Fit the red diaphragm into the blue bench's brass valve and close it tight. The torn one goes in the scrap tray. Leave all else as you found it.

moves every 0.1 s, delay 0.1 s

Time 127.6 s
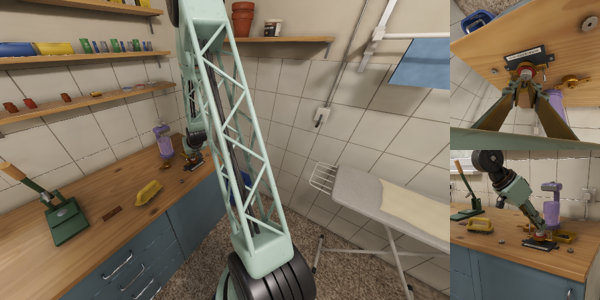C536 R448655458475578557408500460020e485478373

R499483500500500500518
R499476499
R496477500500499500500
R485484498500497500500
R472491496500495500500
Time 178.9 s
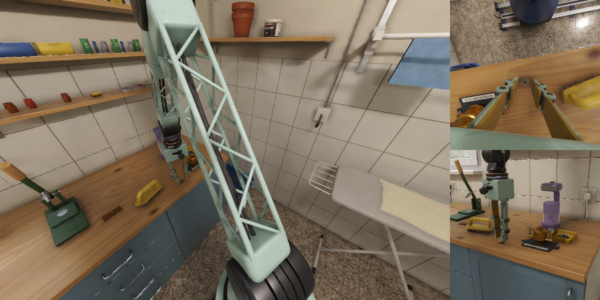C536 R436667416500600500417500445040e468480367

R500510500
hold
hold
hold
R500500500500500500460
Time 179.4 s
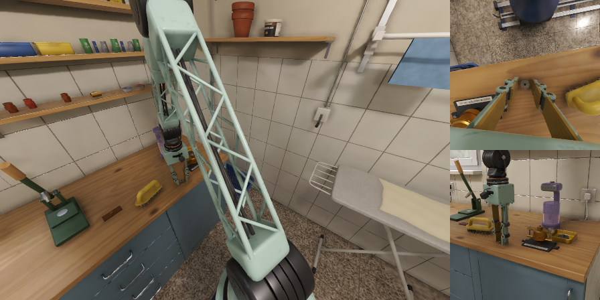C536 R436671416500600500416500445040e467483370

hold
hold
hold
hold
hold
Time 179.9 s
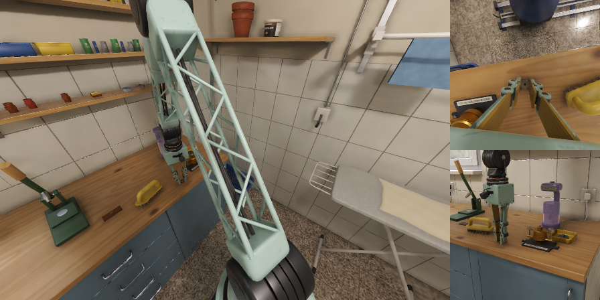C536 R436671416500600500416500445023e467483369

hold
hold
R500493500500493500500
R500485501500484500500
R500479501500473500500
R500478502500466499500
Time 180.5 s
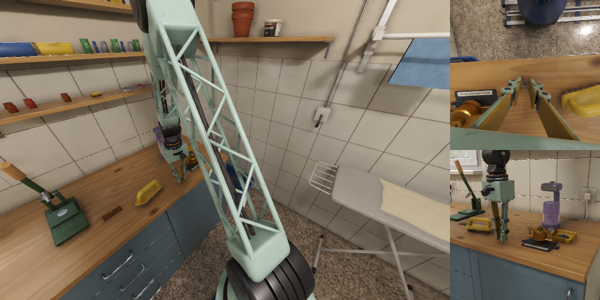C536 R436667417499600500427500432023e468481368

R500477504499463499500
R501478505499462499500
R501480508499462500500
R501480510500462500500
R501482513500462500500
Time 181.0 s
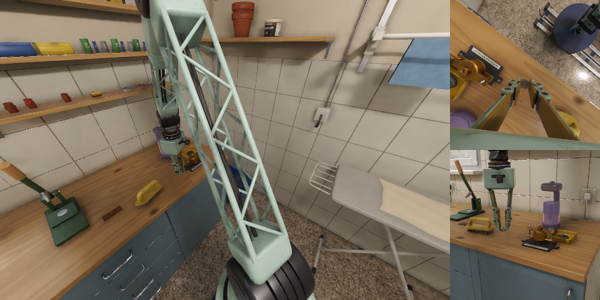C536 R437655420500600500490500401023e473475362

R501484515500462500500
R502485518500462500500
R502488519501461500500
R502490521501461500500
R502493522501462500500
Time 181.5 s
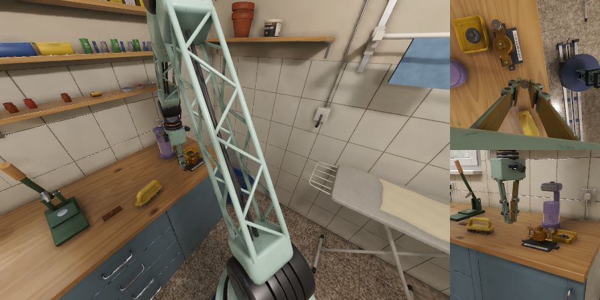C536 R438647428500600500559500419023e477473362

R502495522500462500500
R502497523500462500500
R503499523501462500500
R503501522501462500500
R502501522501462500500
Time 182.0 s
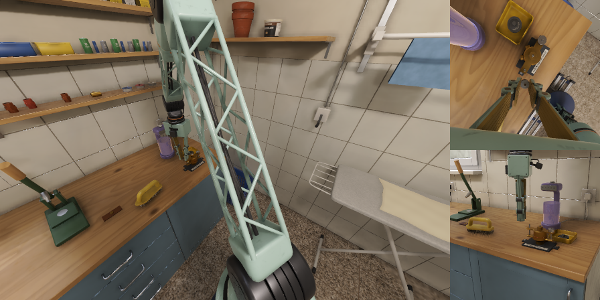C536 R439645441500600499598500479023e478477367

R502504521501465500500
R502507514501476500500
R500508507501488501500
R500505502
R500502500501499500500
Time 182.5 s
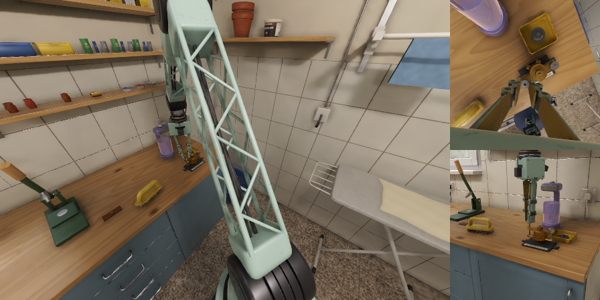C536 R440648448500600499597500524023e478481373

hold
hold
R500503500
R500506500
R500507501
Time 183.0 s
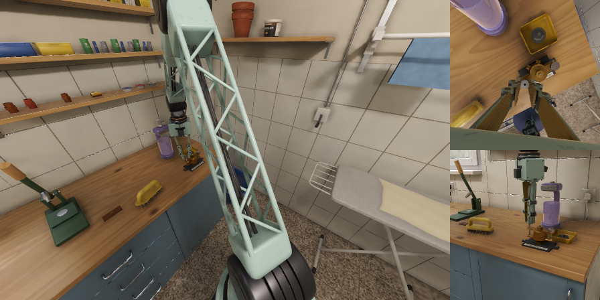C536 R440649448500600500597500525023e478481373

R500506500
R500503500
hold
hold
hold
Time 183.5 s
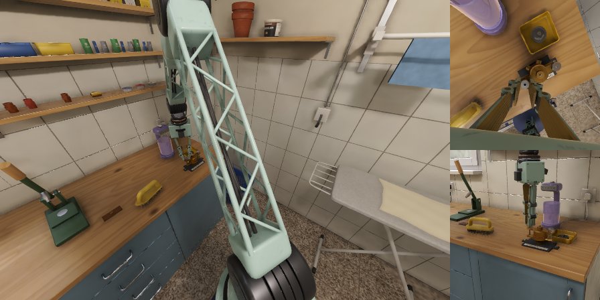C536 R440651448500600500597500525023e477482375

R500504500
R500507500
R499506500
R500502500
hold
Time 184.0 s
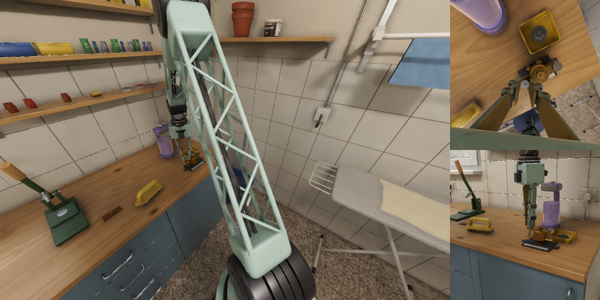C536 R440653449500600500597500525023e476483376

hold
R500502500500512500500
R500502500500525500500
R500502500500534500500
R500502500500538500500
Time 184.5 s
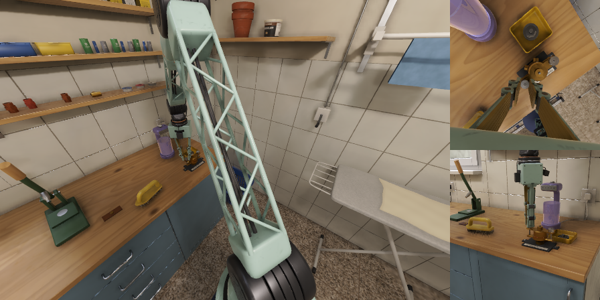C536 R440653448500600500600500500023e477483376

R500502500500540500500
R499502500500540500500
R499502500500540500500
R499502500500540500500
R499502500500540500500
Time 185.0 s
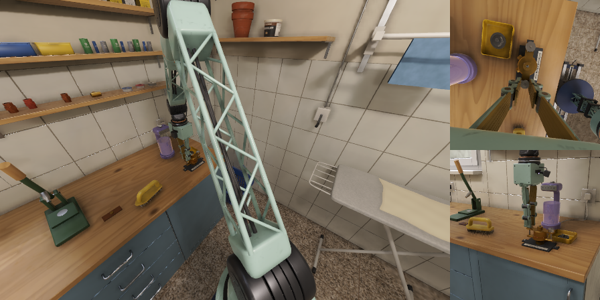C536 R440653448500600500574500432023e477483376

R499502500500541500500
R499502501500541500500
R499502501500540500500
R499502501500540500500
R499502501500540500500
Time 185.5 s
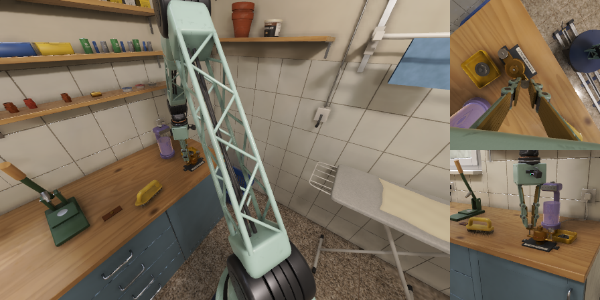C536 R440653448500600500507500400023e477483376

R498502501500540500500
R498502501500540500500
R499502501500540500500
R499502501500540500500
R499502501500540500500
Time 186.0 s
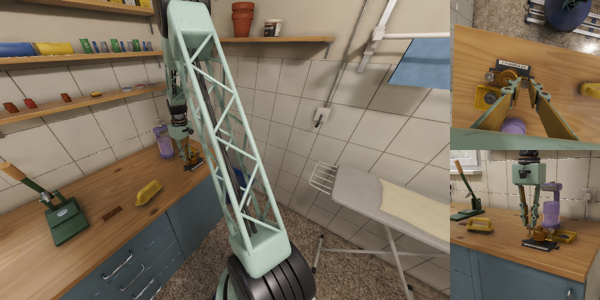C536 R440653448500600500437500422023e477483376

R499502502500540500500
R499502502500541500500
R499502502500540500500
R499502502501540500500
R499502502501540500500
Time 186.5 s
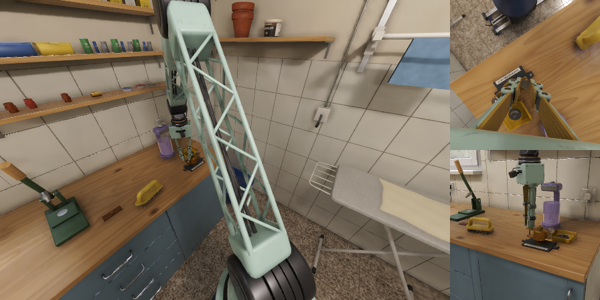C536 R440653448500600499401500487023e477483376

R499502502501540500500
R500502502500540500500
R500502502500541500500
R500502502500541500500
R500502502501540499500
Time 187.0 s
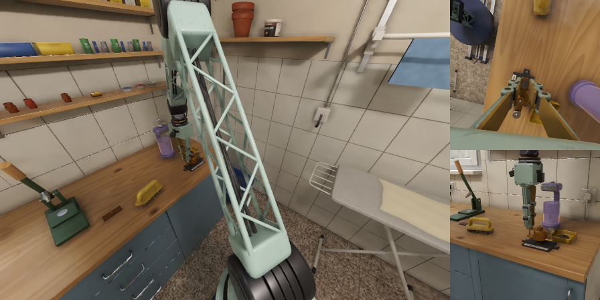C536 R440653448499600499419500559023e477483376

R500502502501540499500
R500502501500540500500
R500502501500540501500
R500502501500540500500
R500502501501540499500
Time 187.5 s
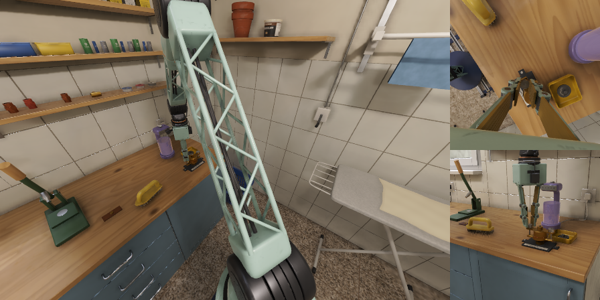C536 R439653448499600500481500598023e477483376

R500502501500540500500
R500502501500540500500
R501502501500541500500
R500502501501538500500
R500502501501534500500
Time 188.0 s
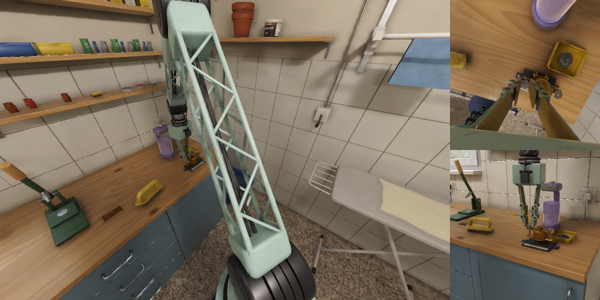C536 R440653448500600500554500584023e477483376

R500502500500526499510
R500502501500514500500
hold
hold
hold
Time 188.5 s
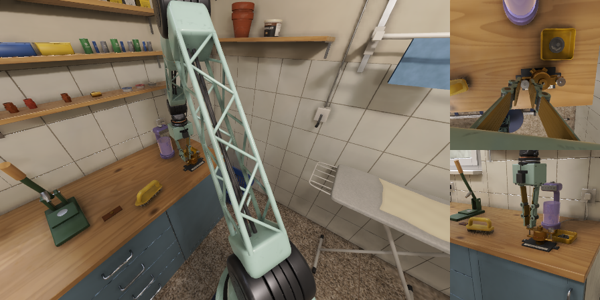C536 R440653448500600500577500564024e477483376

hold
hold
hold
R500500500500488500500
R500499499500475500500
R500499500500466500500
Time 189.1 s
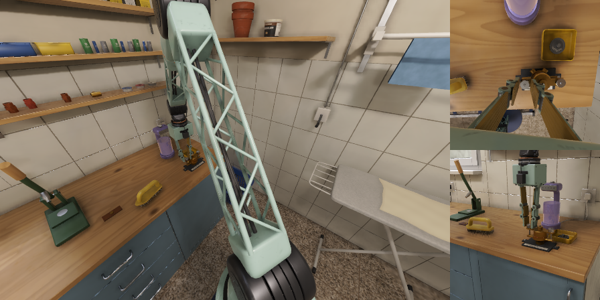C536 R440653449500600500575500566033e477483376

R500499500500463500500
R500500500500461500500
R500500500500461500500
R500500500500461500500
R500500500500460500500
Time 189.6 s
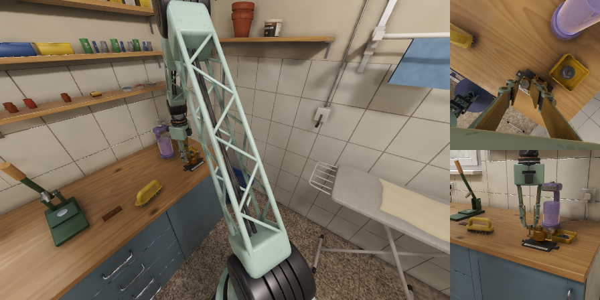C536 R440653448500600500511500599033e477483376

R500499500500461500500
R500499500500461500500
R500500500500460500500
R500500500500461500500
R500500500500461500500
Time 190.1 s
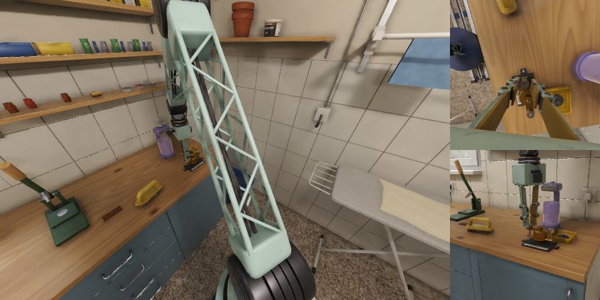C536 R440653448500600500446500584033e477483375

R500500500500461500500
R500500500500461500500
R500500500499461500500
R500500500499460500500
R500500500500459500500
